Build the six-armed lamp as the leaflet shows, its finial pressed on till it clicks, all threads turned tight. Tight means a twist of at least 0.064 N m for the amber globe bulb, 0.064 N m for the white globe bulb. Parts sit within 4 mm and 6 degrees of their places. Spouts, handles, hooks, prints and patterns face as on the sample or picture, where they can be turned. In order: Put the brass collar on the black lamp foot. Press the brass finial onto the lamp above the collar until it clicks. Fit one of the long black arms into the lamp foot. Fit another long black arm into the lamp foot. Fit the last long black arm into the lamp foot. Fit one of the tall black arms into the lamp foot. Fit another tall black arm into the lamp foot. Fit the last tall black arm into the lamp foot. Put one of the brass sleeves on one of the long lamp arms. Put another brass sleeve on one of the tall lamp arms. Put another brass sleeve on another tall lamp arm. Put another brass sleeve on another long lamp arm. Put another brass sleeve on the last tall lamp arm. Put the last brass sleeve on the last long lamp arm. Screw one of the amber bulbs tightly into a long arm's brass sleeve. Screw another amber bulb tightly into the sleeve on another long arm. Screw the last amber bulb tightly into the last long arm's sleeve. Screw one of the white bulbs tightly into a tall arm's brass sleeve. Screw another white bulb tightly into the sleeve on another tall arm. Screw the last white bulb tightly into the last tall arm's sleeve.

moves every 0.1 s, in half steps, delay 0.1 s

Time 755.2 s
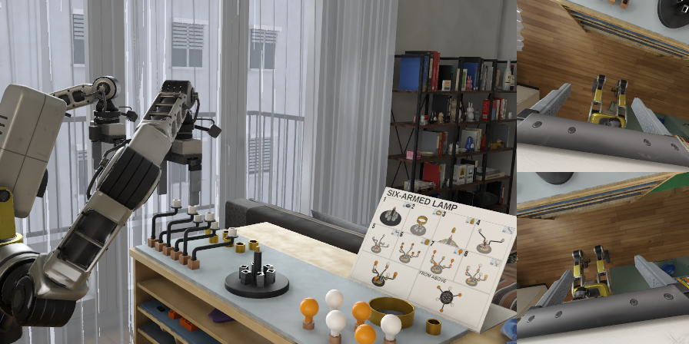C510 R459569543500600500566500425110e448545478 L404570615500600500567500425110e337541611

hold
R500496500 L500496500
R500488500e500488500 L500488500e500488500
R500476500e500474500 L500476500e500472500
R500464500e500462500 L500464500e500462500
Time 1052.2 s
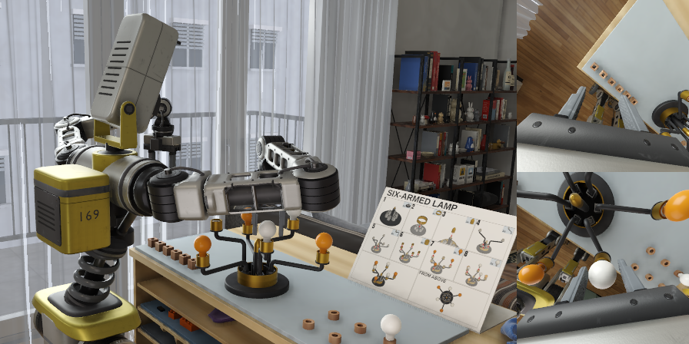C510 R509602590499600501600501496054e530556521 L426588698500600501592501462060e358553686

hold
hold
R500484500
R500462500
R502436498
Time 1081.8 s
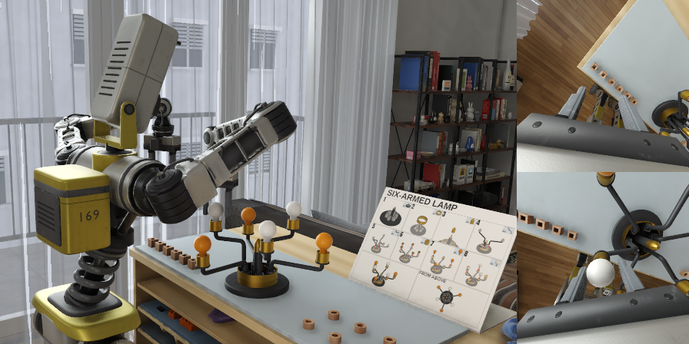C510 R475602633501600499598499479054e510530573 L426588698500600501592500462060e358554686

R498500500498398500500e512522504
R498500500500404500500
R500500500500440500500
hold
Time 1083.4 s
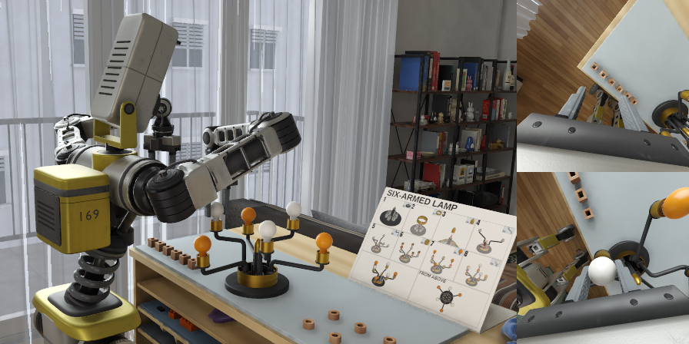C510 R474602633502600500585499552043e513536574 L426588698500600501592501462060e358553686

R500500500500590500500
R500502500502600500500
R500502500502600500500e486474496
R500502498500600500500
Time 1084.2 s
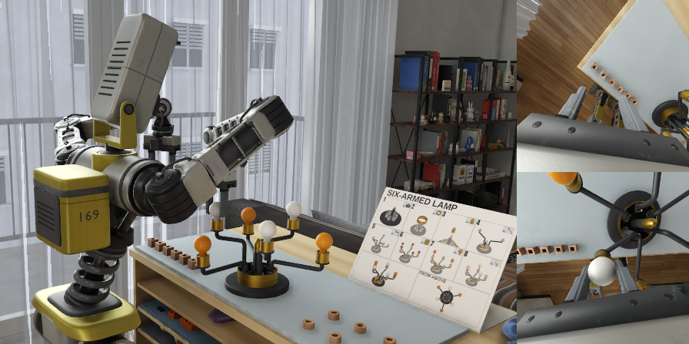C510 R474602633501600499567499426043e508526573 L426588698500600501592500462060e358554686

R502504498500600500500e476472500
R503504496500600498500
R503504496500578498500
R503504496500540500500
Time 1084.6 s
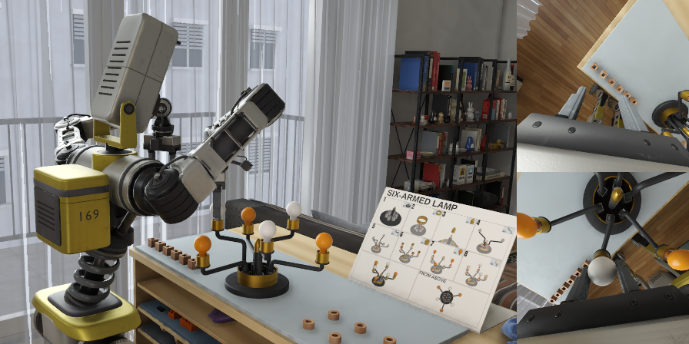C510 R474602633501600500491500400045e502519572 L426588698500600501592500462060e358553686

hold
R500502498
hold
R500502498498500500511
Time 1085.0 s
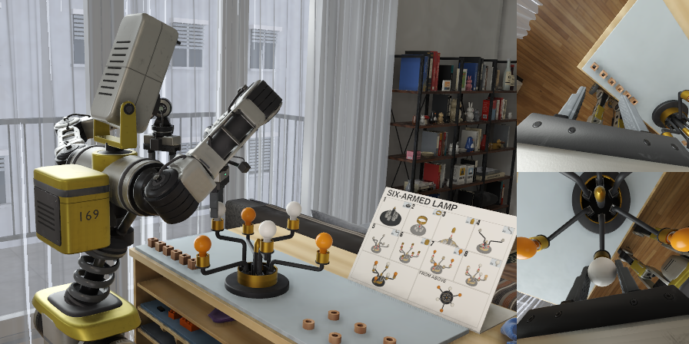C510 R474602633501600500481500402043e501519572 L426588698500600500592500462060e358553686

hold
hold
hold
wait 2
R500484500
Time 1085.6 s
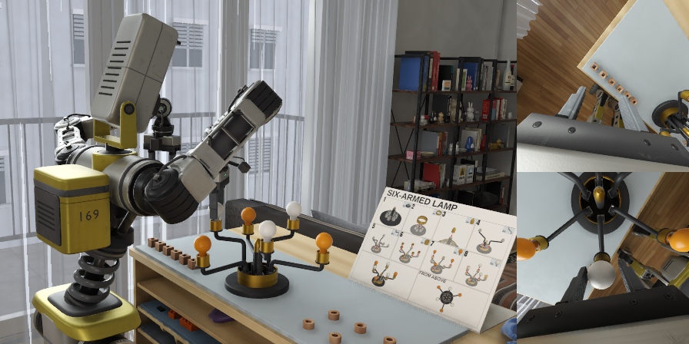C510 R475602633501600499481499402054e501519573 L426588698500600501592501462060e358553686

R500464500
R502442498e493478479
R509430493e495474469
R526446476e513482455
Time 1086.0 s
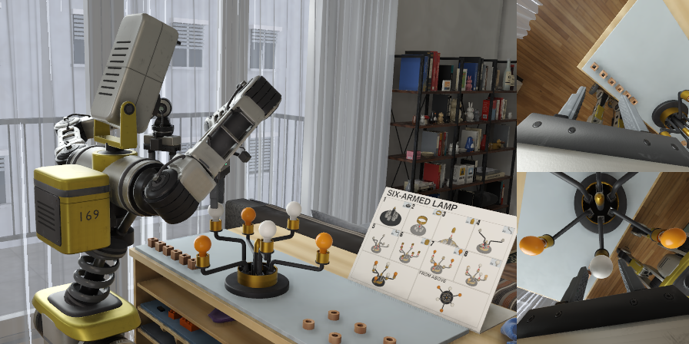C510 R475593632501600499481499402054e501517570 L426588698500600500592501462060e358554686

R546474454e529490442
R564492439e539498429
R574500428500500500505e543504418
R576502427e542510413
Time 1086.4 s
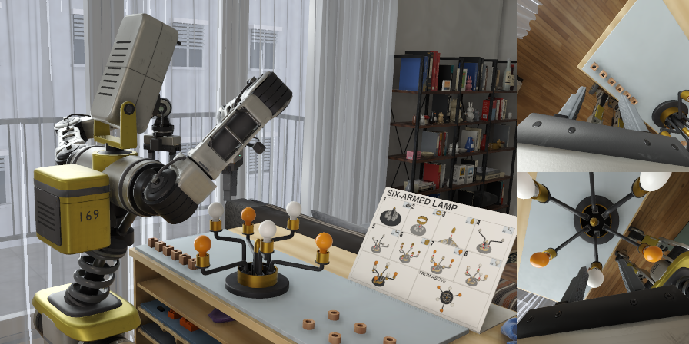C510 R488587619501600500482500402054e508514553 L426588698500600500592500462060e358554686

R576502427e536514412
R576500427e530518414
R574500426e526524413
R574500426500500502500e523532415
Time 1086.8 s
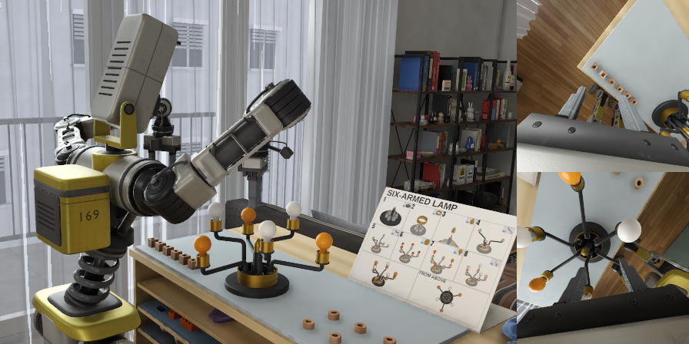C510 R505587603501600500481500402059e516519533 L426588698500600500592500462060e358554686

R576500427e527548415
R576502427e524556421
R576502427e518562424
R576500427e509556431
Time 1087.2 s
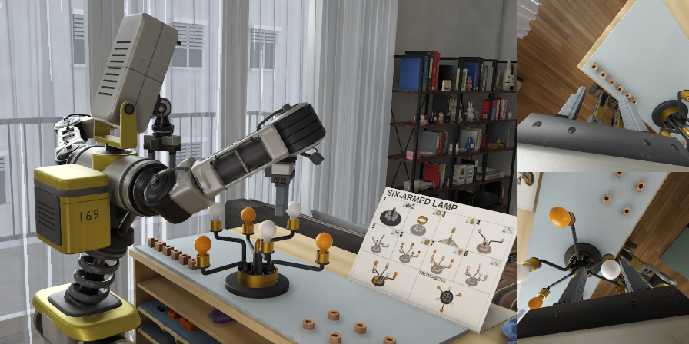C510 R520588589500600500482500402059e520527519 L426588698500600500592500462060e358553686

R576500427
R574500428
R569500434
R552500449
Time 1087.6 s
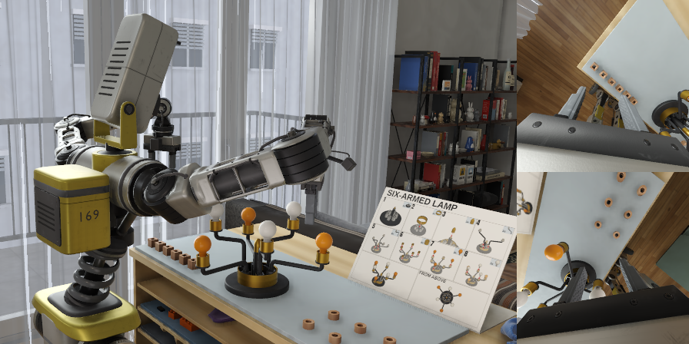C510 R538588571500600500482500402059e520541501 L426588697500600500592500462060e358554686

R535500467
R519500485
R505500497
hold
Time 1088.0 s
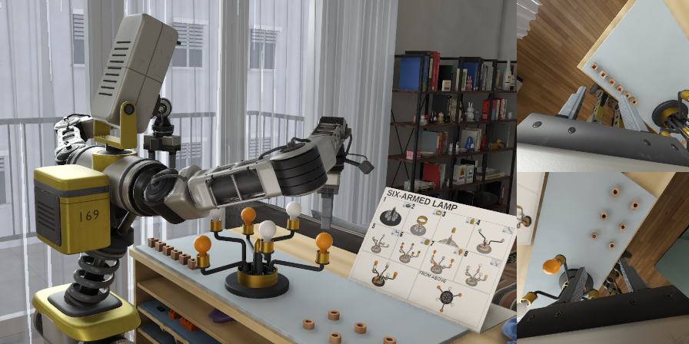C510 R542588566500600500482500402059e519543499 L426588698500600500592500462060e358554686

hold
hold
hold
hold
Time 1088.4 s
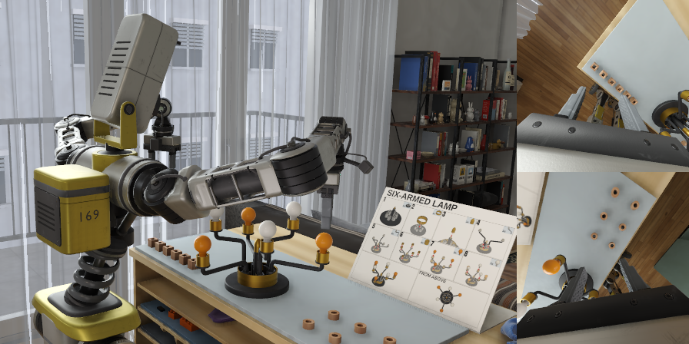C510 R542588566500600500482500402059e519543499 L426588698500600501592501462060e358554686

hold
hold
hold
hold
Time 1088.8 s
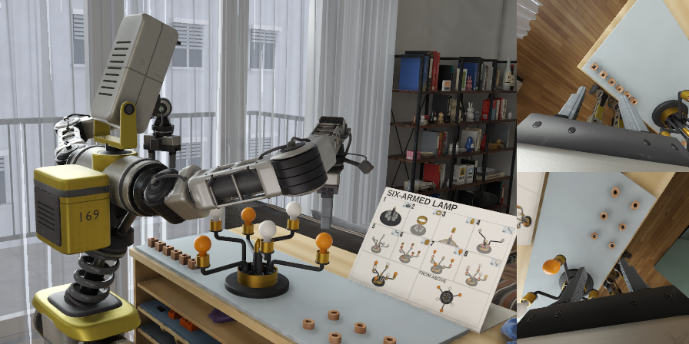C510 R542588566500600500482500402059e519543499 L426588698500600501592501462060e358554686

done
